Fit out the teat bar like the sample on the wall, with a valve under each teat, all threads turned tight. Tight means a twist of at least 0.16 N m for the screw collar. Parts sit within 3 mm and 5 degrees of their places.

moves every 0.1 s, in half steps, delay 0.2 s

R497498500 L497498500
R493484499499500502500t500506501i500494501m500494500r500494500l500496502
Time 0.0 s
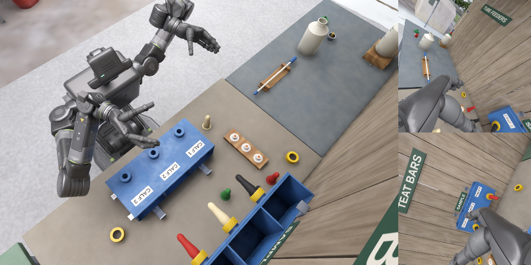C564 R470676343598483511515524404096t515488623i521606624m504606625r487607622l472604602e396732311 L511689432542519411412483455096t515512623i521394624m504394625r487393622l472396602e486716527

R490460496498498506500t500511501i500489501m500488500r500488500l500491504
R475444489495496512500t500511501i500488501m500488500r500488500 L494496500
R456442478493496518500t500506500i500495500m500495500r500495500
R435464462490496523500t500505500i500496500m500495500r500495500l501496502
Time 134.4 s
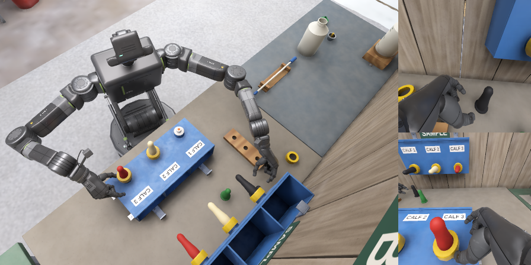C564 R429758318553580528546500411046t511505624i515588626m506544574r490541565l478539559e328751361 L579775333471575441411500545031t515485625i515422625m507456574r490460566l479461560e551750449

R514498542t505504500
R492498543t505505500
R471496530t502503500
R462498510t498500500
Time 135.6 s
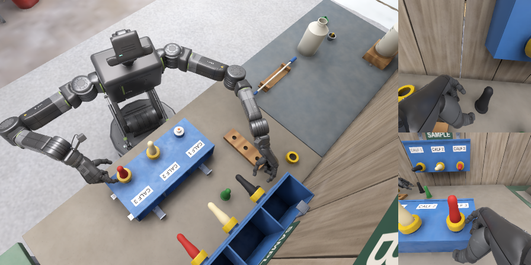C564 R421758330554580527546500411045t515506624i514587625m506544574r490541565l478539559e318750370 L579775333471575441410500545031t515485625i515422625m507456574r490460566l479461560e551750449

R550498470
R515496516
R500496543i500501500
R509498548t504501501
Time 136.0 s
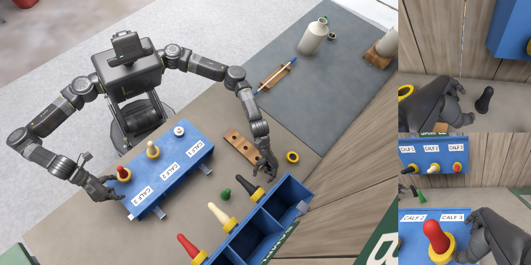C564 R430758315553580529547501412048t512503624i515587626m506544574r490541565l478539559e330751360 L580776333471576442410500545031t515485625i515422625m507456574r490460566l479461560e551750449

R524500542t505501500
R528500538t506502500
R514500542t506504500
R490498545
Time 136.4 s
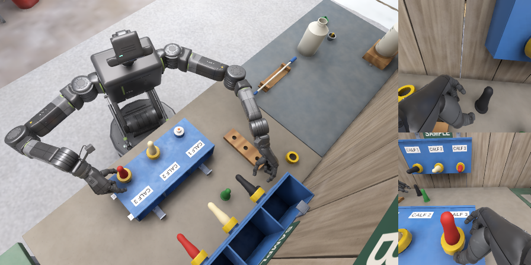C564 R431758322553580528547500412048t512503624i515588626m506544574r490541565l478539559e328751361 L579775333471575441410500545031t515485625i515422625m507456574r490460566l479461560e551750449

R471496530
R461496511t499500500
R458498503t498499500
R460498510i500494500
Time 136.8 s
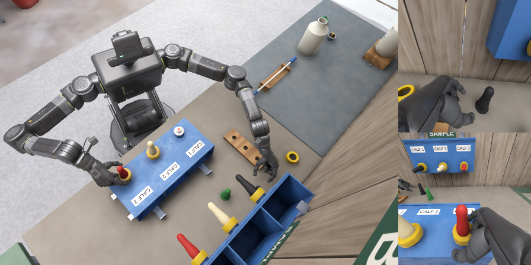C564 R431758329554580528546500411046t518506624i515591625m506544574r490541565l478539559e325751364 L580776333470575441410500545031t515485625i515422625m507456574r490460566l479461560e552750449

R462498522t498499500i500493500
R470498522i500492500
R486498477i501491501
R505498427i502492501
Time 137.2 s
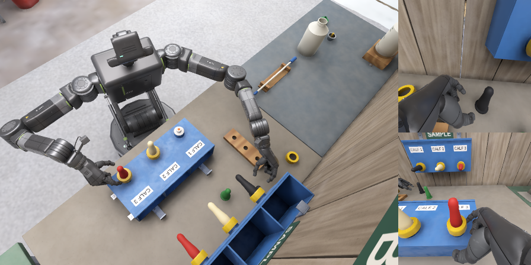C564 R423758330554580528546500411048t516505624i514593625m506544574r490541565l478539559e319750369 L579776333471575441410500545031t515485625i515422625m507456574r490460566l479461560e552750449

R540500405i501498501e568506437
R564500420i500503500e579504434
R550498470e546500463
R517498514
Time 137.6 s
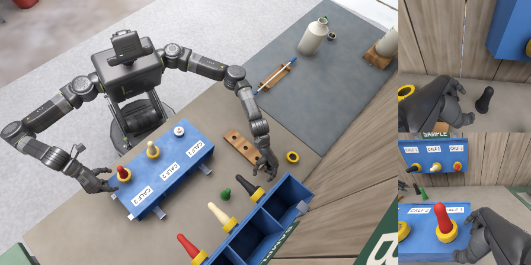C564 R424759320554579529546501411044t515505624i515584626m506544574r490541565l478539559e324751365 L579776333471576441410500544031t515485625i515422625m507456574r490460566l479461560e551750449

R502496544t503503501i500501500
R509498548t504502501i500501500
R521498542t505501501
R528500538t506503501
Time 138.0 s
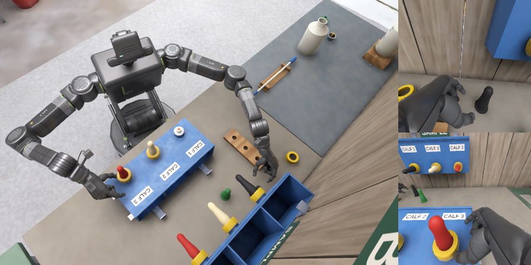C564 R430759318553580528547500411046t512505624i515588625m506544574r490541565l478539559e328751361 L579775333471575441411500545031t515485625i515422625m507456574r490460566l479461560e551750449

R514500542t506504500
R492498546t505506500
R471496530
R461496511t498500500
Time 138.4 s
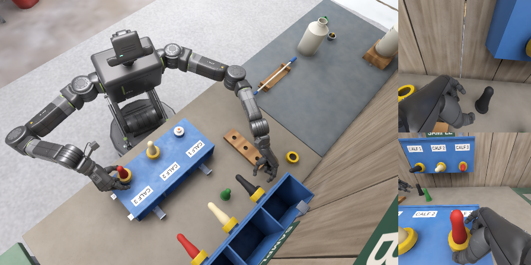C564 R434759326553580528547500412047t516504625i515588625m506544574r490541565l478539559e328751361 L580776333471575441410500545031t515485625i515422625m507456574r490460566l479461560e551750449

R458498503t498498500i500497500
R457498510t498498500i500494500
R462498522t499499500i500493501
R470498522i500492501
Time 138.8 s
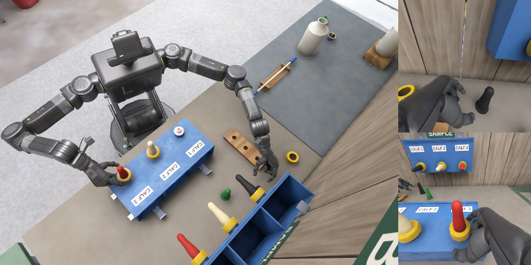C564 R427759329554580528546500411047t516506624i515593625m506544574r490541565l478539559e322750366 L580776333471575441410500545031t515485625i515422625m507456574r490460566l479461560e551750449

R487498478i501491501
R505498427i502492501
R540500405i501499500e564508439
R564500420i500503500
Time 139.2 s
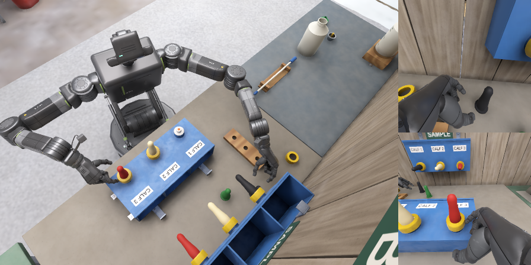C564 R421759330554580528546500411045t515506624i514587625m506544574r490541565l478539559e317750371 L579775333471575441410500545031t515485625i515422625m507456574r490460566l479461560e551750449

R550498470
R517496514
R502496544i500501500
R509498548
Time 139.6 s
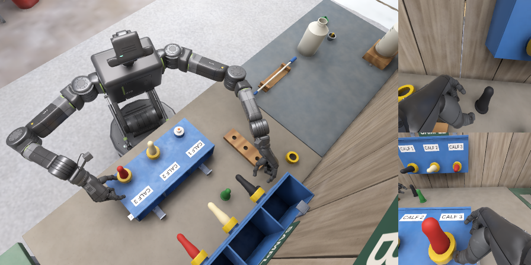C564 R430759315553580529547501412048t513503624i515587626m506544574r490541565l478539559e329751360 L580776333470576442410499545031t515485625i515422625m507456574r490460566l479461560e551750449

R523500544t505501501
R529500533
R523498523t506504501
Rt505506501
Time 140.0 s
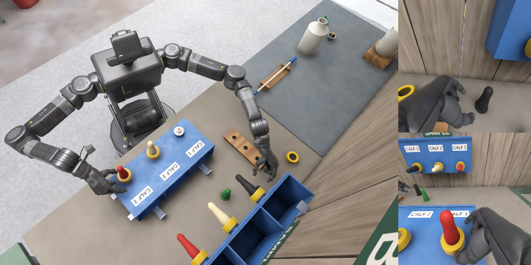C564 R431759322553580528547500411048t512502624i515588626m506544574r490541565l478539559e327751361 L579775333471575441410500545031t515485625i515422625m507456574r490460566l479461560e551750449

Rt504507500
Rt503508500
R500496503t503508500
R497496513t503508500
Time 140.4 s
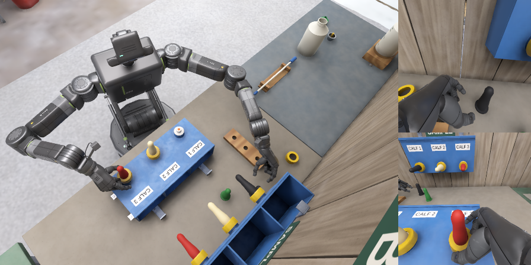C564 R434759325553580528547500411049t516502625i515588626m506544574r490541565l478539559e329751361 L579776333471575441410500545031t515485625i515422625m507456574r490460566l479461560e551750449

R487496531t502509500
R475496534
R464496519t499501500
R461498506t498496500
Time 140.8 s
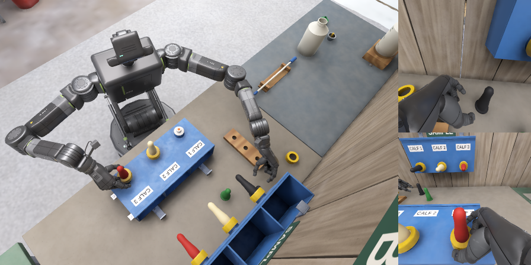C564 R433759327553580528546500411043t517508624i515588626m506544574r490541565l478539559e327751362 L580776333471575441410500545031t515485625i515422625m507456574r490460566l479461560e551750449

R458498506t498495500
R460498518t498496500i500494500
R465498528i500493500
R478498504i500491500
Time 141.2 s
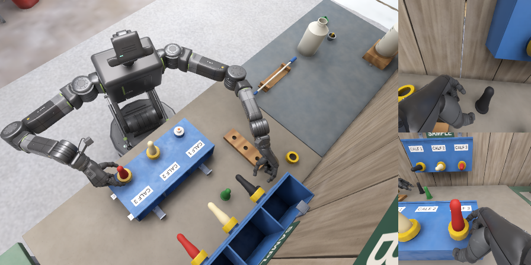C564 R426759329554580528546500411046t516507624i515593625m506544574r490541565l478539559e321751367 L580776333471575441410500545031t515485625i515422625m507456574r490460566l479461560e551750449

R492498451i502491501
R524498412e553506448
R557502407i500501500e576506431
R561500445i500503500
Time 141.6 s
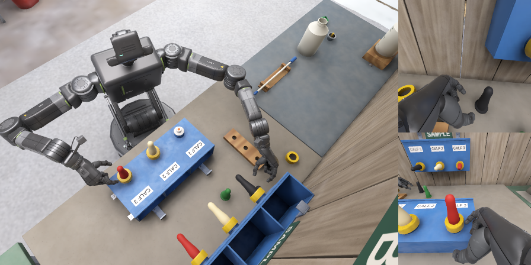C564 R421759328554580528546500411044t515506624i515586625m506544574r490541565l478539559e318750370 L579775333471575441410500545031t515485625i515422625m507456574r490460566l479461560e551750449

R531498495
R505494531i500502500
R505498546t504502501
R516498546
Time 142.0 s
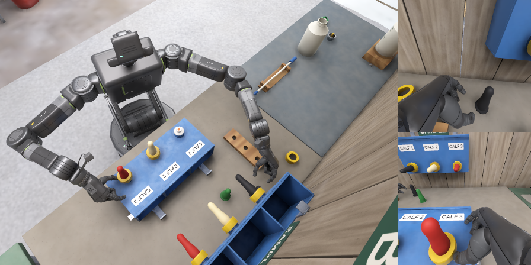C564 R430760315553580529547501412047t512503624i515587625m506544574r490541565l478539559e329751360 L579776333470576442410500545031t515485625i515422625m507456574r490460566l479461560e551750449

R527498539t506501501
R522498538t506503500
R503498545t506505500
R480498538
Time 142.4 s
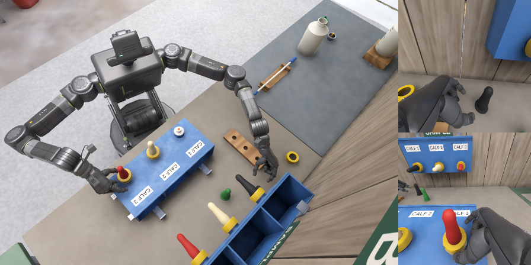C564 R432760323553580528547500411049t512502624i515588625m506544574r490541565l478539559e327751361 L579775333471575441410500545031t515485625i515422625m507456574r490460566l479461560e551750449

R464498519t500501500
R459498504t498499500
R458498506
R461498517t498499500i500494501
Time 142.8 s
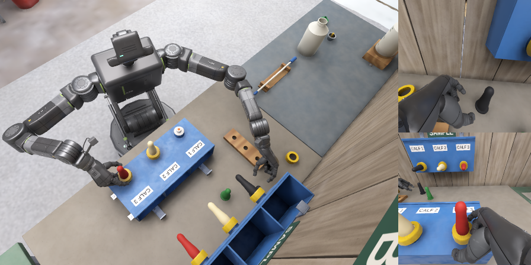C564 R430760329554580528546500411046t518506624i515592625m506544574r490541565l478539559e324751365 L580776333471575441410500545031t515485625i515422625m507456574r490460566l479461560e551750449

R467498529i500493501
R478498504i500492501
R494498449i502491501
R523500409i502493500
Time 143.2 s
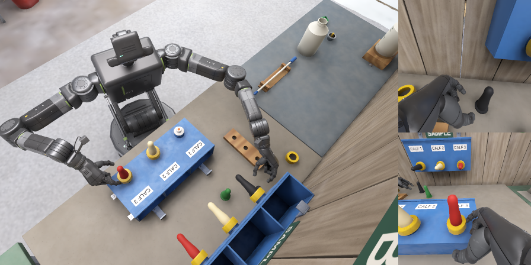C564 R422760331554580528546500411048t515505624i514593625m506544574r490541565l478539559e317750371 L579776333471575441410500545031t515485625i515422625m507456574r490460566l479461560e551750449

R557502407i501501500e576508431
R561500445i500503500
R531496495i499504500
R505494531
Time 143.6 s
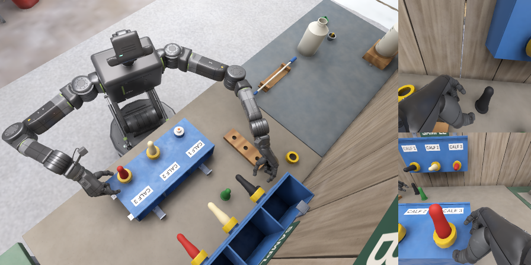C564 R426760317553579529547501411043t515505624i516584626m506544574r490541565l478539559e325752363 L579776333471576441410500545031t515485625i515422625m507456574r490460566l479461560e551750449

R505498546t504503501
R516498546
R527498539t505502501
R522498538t506503501
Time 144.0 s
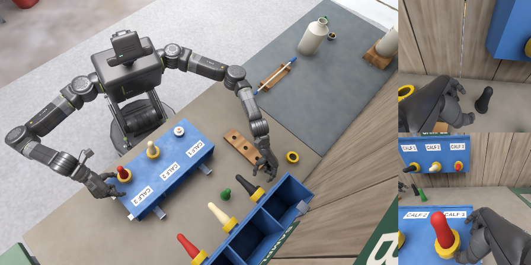C564 R430760319553580528547500411046t511504624i515588626m506544574r490541565l478539559e327751362 L579775333471575441410500545031t515485625i515422625m507456574r490460566l479461560e551750449

R503498545t506505501
R480498538t505505500
R466498518t500501500
R459498504t498499499
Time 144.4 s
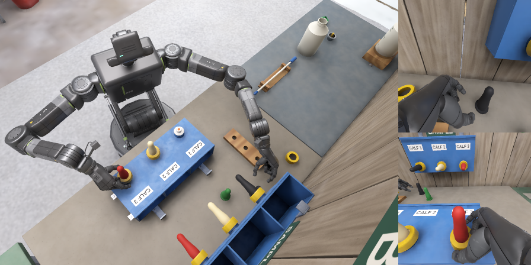C564 R433760327553580528547500411046t517505625i515588626m506544574r490541565l478539559e327751362 L580776333470575441410500545031t515485625i515422625m507456574r490460566l479461560e551750449

R458498506
R459498517t498499500i500493501
R466498526i501492500
R479498503i501491500
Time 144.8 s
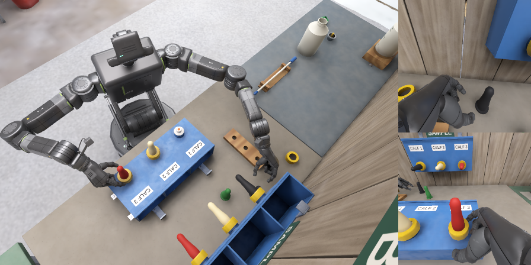C564 R426760329554580528546500411048t516506624i515594625m506544574r490541565l478539559e321751367 L580776333471575441410500545031t515485625i515422625m507456574r490460566l479461560e551750449

R494498449i502489501
R521498412i501493501
R556500408i500501501e576506431
R563498443i499504500
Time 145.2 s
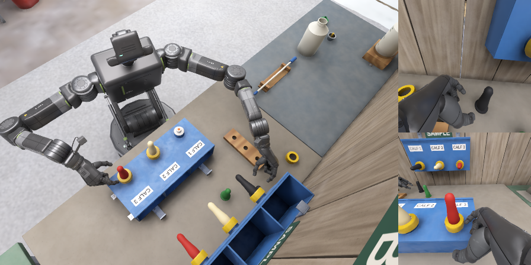C564 R421760327554580528546500411044t515505625i515586625m506544574r490541565l478539559e318750370 L579775333471575441410500545031t515485625i515422625m507456574r490460566l479461560e551750449

R535494493
R505494531
R502498547t504503500
R516500546
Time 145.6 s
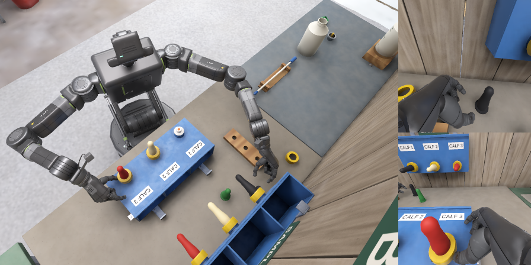C564 R430760315553580529547501412048t512503624i515587626m506544574r490541565l478539559e329751360 L579776333470576442410500545031t515485625i515422625m507456574r490460566l479461560e551750449

R528498541t506498500
R528498535t507500500
R511498530t508502501
R497498524t506504501
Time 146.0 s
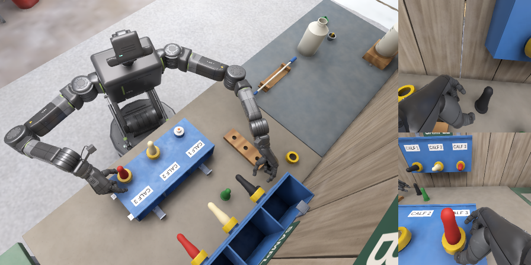C564 R432760323553580528547500411047t510503624i515588626m506544574r490541565l478539559e327751362 L579775333471575441410500545031t515485625i515422625m507456574r490460566l479461560e551750449

Rt502502501
Rt498501500
R499498502
Rt497500500
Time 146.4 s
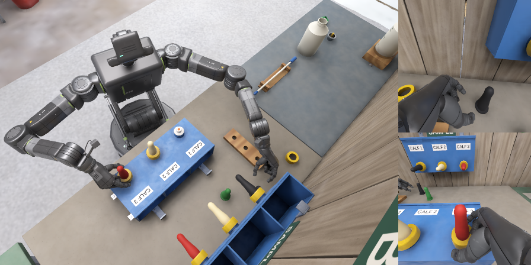C564 R433760327554580528546500411045t519506625i515588626m506544574r490541565l478539559e326751362 L580776333471575441410500545031t515485625i515422625m507456574r490460566l479461560e551750449

Rt498501500i500498500
Rt499504500i500496500
Rt499503500
Rt500503500i500496500
Rt500503500i500496500
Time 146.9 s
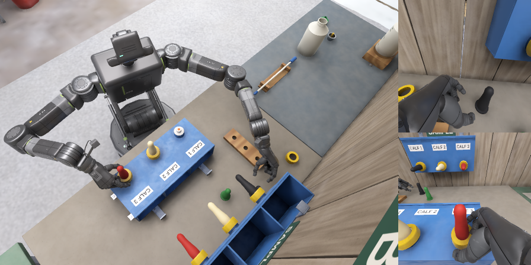C564 R433760327553580528546500411043t515507625i515586626m506544574r490541565l478539559e326751362 L579776333471575441410500545031t515485625i515422625m507456574r490460566l479461560e551750449

Ri500496500
Rt500503500i500495500
Rt500503500i500501500
Rt500499500
Rt501508499i501490499m500500499
Rt501518498i502480497m500500497r500500497l501500498
Rt502526496i503472495
